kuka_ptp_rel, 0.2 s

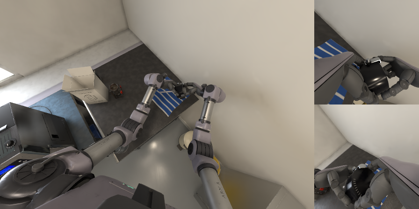R joints 34 -8 69 38 -79 24, 616 -24 252, -31 78 -54, 93 13 -34, 84, tips 14 -3 124, 25 97 126, 5 97 125, -12 42 57, -27 39 52. L joints 30 -9 71 39 -76 41, 607 8 240, -23 -90 -36, -85 1 52, 91, tips 15 3 125, 26 -104 125, 5 -103 125, -15 -97 122, -38 -95 107. Torso joints 711. Base. Head 21 69. Camera 212 20 909, 34 13 -93, 36 -93 0

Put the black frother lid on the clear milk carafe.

R: PTP_REL {A1 0.14, A2 0.04, A3 -0.10, A4 0.04, A5 -0.03, A6 0.02}
R: GRIP(69.2)
L: PTP_REL {A1 0.05, A2 0.00, A3 -0.14, A4 0.01, A5 0.08, A6 -0.06}
L: GRIP(89.4)
L: SET_thumb({thumb_x -0.2, thumb_y 2.7, thumb_z -0.1})
L: SET_index({index_x 0.2, index_y -1.4, index_z -0.4})
L: SET_middle({middle_x 0.0, middle_y -2.7, middle_z -0.2})
L: SET_ring({ring_x -0.6, ring_y -3.8, ring_z 0.0})
L: SET_little({little_x -0.7, little_y -2.6, little_z -1.6})
